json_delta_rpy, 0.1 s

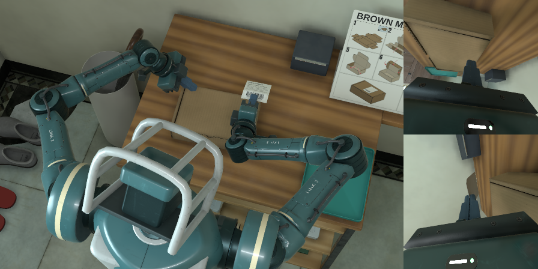R 544 -94 156, 94 3 -33, -33 -2 -94, 0. L 553 98 127, 13 -57 -81, 99 8 10, 0. Base. Camera -292 -230 1613, 42 15 -89, 28 -96 -3

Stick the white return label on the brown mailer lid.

{"right": {"position": {"x": -16.8, "y": 22.2, "z": 0.0}, "rotation": {"roll": 0.0, "pitch": 0.2, "yaw": 0.2}}}
